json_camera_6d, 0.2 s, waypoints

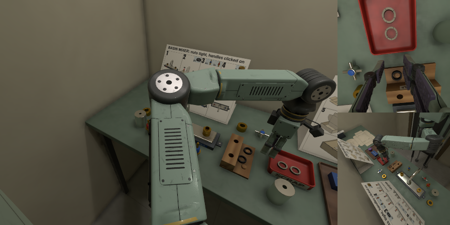R 360 121 559, 0 77 64, -62 50 -60, 39. Base. Head 31 40. Camera 523, 0 -77 -64
{"arm": {"position": [0.360, 0.121, 0.559], "rotation": [0.782, 0.397, -0.480, -0.623, 0.500, -0.601], "gripper": 0.039}, "base": [0.000, 0.000, 0.000], "head": [0.544, 0.691]}

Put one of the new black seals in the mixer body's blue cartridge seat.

{"arm": {"position": [0.330, 0.108, 0.574], "rotation": [0.790, 0.392, -0.471, -0.613, 0.503, -0.609], "gripper": 0.038}, "base": [0.000, 0.000, 0.000], "head": [0.543, 0.691]}
